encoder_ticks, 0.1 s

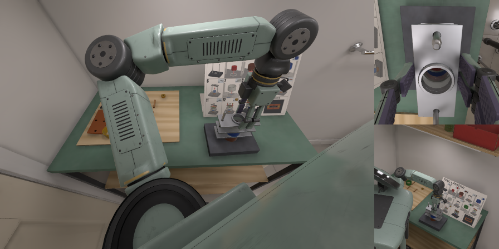R joints -2 114 68 117 59 97 -9, 393 -341 151, 1 -1 -100, -92 38 -1, 58. Torso joints 618. Base. Head -27 52. Camera 223 -34 480, 55 -28 -79, -45 -89 0
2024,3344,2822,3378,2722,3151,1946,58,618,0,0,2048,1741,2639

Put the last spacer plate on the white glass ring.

2024,3345,2820,3381,2726,3150,1949,47,618,0,0,2048,1741,2639
